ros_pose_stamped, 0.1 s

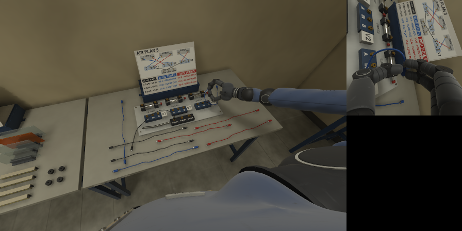R 748 -465 154, 78 46 -43, 57 -23 79, 3, tips 0 -14 159, 15 9 160, -15 12 161. Base. Head -16 53. Camera 125 -31 828, 57 -16 -80, -28 -96 -1
pose: {position: {x: 0.7479, y: -0.4654, z: 0.1536}, orientation: {x: 0.588, y: 0.605, z: 0.517, w: 0.140}}
gripper: {position: 0.0028}
thumb: {thumb_x: 0.0000, thumb_y: -0.0144, thumb_z: 0.1589}
index: {index_x: 0.0152, index_y: 0.0094, index_z: 0.1597}
middle: {middle_x: -0.0152, middle_y: 0.0125, middle_z: 0.1606}
base: {forward: 0.0000, left: 0.0000, turn_left: 0.000}
head: {pan: -0.287, tilt: 0.929}

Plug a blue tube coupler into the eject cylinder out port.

pose: {position: {x: 0.7661, y: -0.4498, z: 0.1522}, orientation: {x: 0.655, y: 0.488, z: 0.574, w: 0.064}}
gripper: {position: 0.0000}
thumb: {thumb_x: 0.0000, thumb_y: -0.0003, thumb_z: 0.1497}
index: {index_x: 0.0152, index_y: -0.0010, index_z: 0.1539}
middle: {middle_x: -0.0152, middle_y: 0.0005, middle_z: 0.1542}
head: {pan: -0.286, tilt: 0.929}
